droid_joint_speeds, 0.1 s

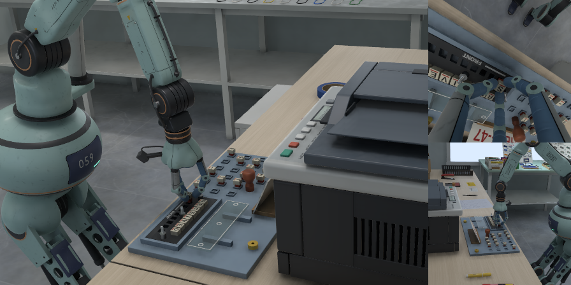R joints 11 35 116 13 22 -113, 407 -72 54, 0 6 -100, 0 100 6, 15, tips 0 -13 146, 15 8 147, -15 9 147. Torso joints 272. Base. Camera 1126 -1231 811, -44 80 -42, 89 44 -9

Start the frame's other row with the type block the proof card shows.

[-0.01, 0.05, -0.01, 0.02, -0.03, -0.01, 1.00, 0.000, -0.016, 0.005, 0.000, 0.000, 0.000, 0.006, 0.010, -0.008, 0.000, 0.000, 0.000, 0.00]
